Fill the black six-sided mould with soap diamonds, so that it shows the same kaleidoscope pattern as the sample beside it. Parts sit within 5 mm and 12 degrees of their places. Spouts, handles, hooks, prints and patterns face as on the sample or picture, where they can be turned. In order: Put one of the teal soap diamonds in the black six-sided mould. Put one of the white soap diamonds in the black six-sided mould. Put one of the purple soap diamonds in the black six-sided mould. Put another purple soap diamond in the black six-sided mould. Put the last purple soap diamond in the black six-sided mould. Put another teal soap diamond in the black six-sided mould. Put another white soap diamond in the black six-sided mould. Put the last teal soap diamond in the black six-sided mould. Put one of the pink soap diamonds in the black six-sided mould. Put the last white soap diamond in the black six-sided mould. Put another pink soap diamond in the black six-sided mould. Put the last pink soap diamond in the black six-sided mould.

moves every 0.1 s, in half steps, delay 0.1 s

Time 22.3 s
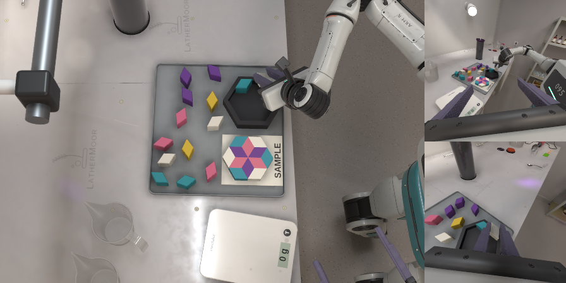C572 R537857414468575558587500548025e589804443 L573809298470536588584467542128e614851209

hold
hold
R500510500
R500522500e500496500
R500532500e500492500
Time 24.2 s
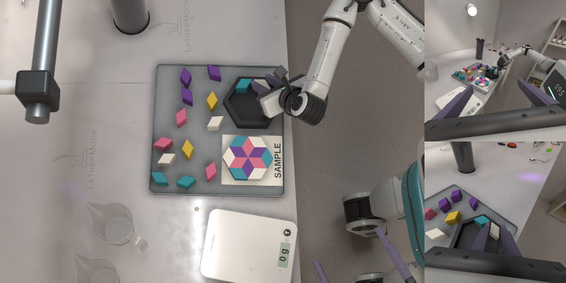C572 R537867414468575558587500548031e588803442 L573808298470536588584467542128e614851209

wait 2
R500486500500500500515
R497472501e503478499
R474466508498506499500e497468492
R446466517496512498500e491474487
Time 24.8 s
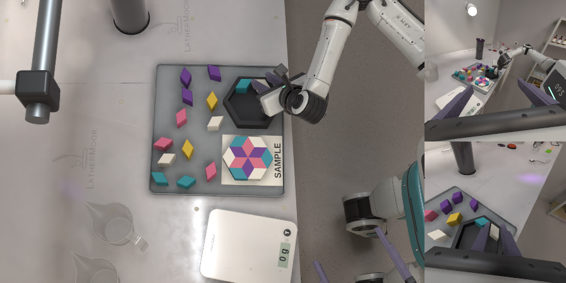C572 R536863414468575558588500548046e588799442 L573808298470536588584467542128e614851209

R428480524495516498500e481486478
R417494528495518498500
R414502529496518498500
R417506528496516500500
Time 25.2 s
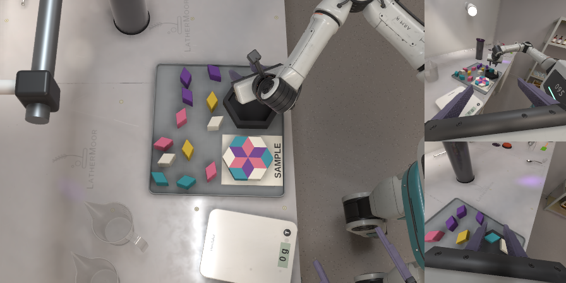C572 R520860420478578559593499536046e582798435 L573808298469536588584467542128e614851209

R430514523496514500500
R451522517497510501500
R474520508
R491514500
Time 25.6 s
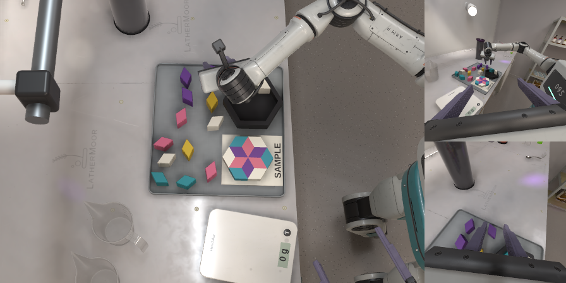C572 R506863424484579559596499526046e577800429 L572809297469536588584467543128e614851209

R500508500
R500504500
hold
hold
